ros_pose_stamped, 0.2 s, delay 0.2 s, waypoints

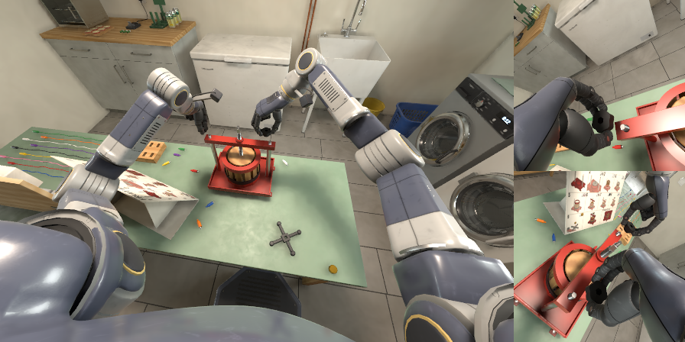R 583 52 1054, 0 0 -100, -20 98 0, 27, tips 15 25 124, 24 68 125, 6 68 126, -10 42 56, -22 42 51. L 571 289 1051, 0 0 -100, -96 -26 0, 28, tips 15 -24 124, 24 -67 125, 7 -67 126, -10 -43 56, -22 -42 51. Base. Camera 107 13 1470, 58 9 -81, 15 -99 0
right_pose: {position: {x: 0.5834, y: 0.0521, z: 1.0538}, orientation: {x: 0.101, y: -0.995, z: 0.000, w: 0.001}}
right_gripper: {position: 0.0272}
right_thumb: {thumb_x: 0.0147, thumb_y: 0.0254, thumb_z: 0.1241}
right_index: {index_x: 0.0238, index_y: 0.0675, index_z: 0.1252}
right_middle: {middle_x: 0.0057, middle_y: 0.0676, middle_z: 0.1257}
right_ring: {ring_x: -0.0096, ring_y: 0.0421, ring_z: 0.0561}
right_little: {little_x: -0.0219, little_y: 0.0416, little_z: 0.0506}
left_pose: {position: {x: 0.5715, y: 0.2889, z: 1.0509}, orientation: {x: 0.795, y: -0.607, z: 0.000, w: 0.001}}
left_gripper: {position: 0.0278}
left_thumb: {thumb_x: 0.0150, thumb_y: -0.0245, thumb_z: 0.1241}
left_index: {index_x: 0.0239, index_y: -0.0673, index_z: 0.1255}
left_middle: {middle_x: 0.0069, middle_y: -0.0671, middle_z: 0.1258}
left_ring: {ring_x: -0.0105, ring_y: -0.0432, ring_z: 0.0556}
left_little: {little_x: -0.0219, little_y: -0.0417, little_z: 0.0507}
base: {forward: 0.0000, left: 0.0000, turn_left: 0.000}

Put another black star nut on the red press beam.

right_pose: {position: {x: 0.5776, y: 0.0580, z: 1.0543}, orientation: {x: 0.131, y: -0.991, z: 0.000, w: 0.002}}
right_gripper: {position: 0.0131}
right_thumb: {thumb_x: 0.0168, thumb_y: 0.0465, thumb_z: 0.1182}
right_index: {index_x: 0.0225, index_y: 0.0573, index_z: 0.1226}
right_middle: {middle_x: 0.0055, middle_y: 0.0553, middle_z: 0.1215}
right_ring: {ring_x: -0.0097, ring_y: 0.0422, ring_z: 0.0560}
right_little: {little_x: -0.0213, little_y: 0.0408, little_z: 0.0513}
left_pose: {position: {x: 0.5717, y: 0.2879, z: 1.0510}, orientation: {x: 0.795, y: -0.607, z: 0.000, w: 0.001}}
left_gripper: {position: 0.0129}
left_thumb: {thumb_x: 0.0158, thumb_y: -0.0398, thumb_z: 0.1201}
left_index: {index_x: 0.0226, index_y: -0.0593, index_z: 0.1233}
left_middle: {middle_x: 0.0066, middle_y: -0.0593, middle_z: 0.1231}
left_ring: {ring_x: -0.0106, ring_y: -0.0428, ring_z: 0.0556}
left_little: {little_x: -0.0215, little_y: -0.0416, little_z: 0.0507}
base: {forward: -0.0004, left: -0.0005, turn_left: 0.000}
